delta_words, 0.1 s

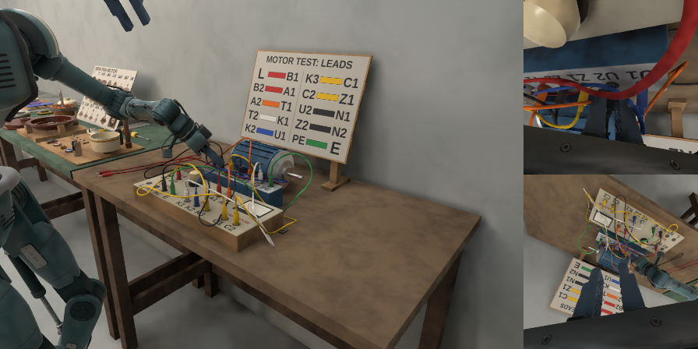R -204 -12 644, 31 87 38, -95 31 8, 20. L -127 369 1036, 63 75 21, -32 0 95, 11. Base. Camera 456, 0 37 93, 100 0 0

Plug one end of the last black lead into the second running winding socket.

R right 1 L left 1 down 13 tipleft 1 close 11 B500500500
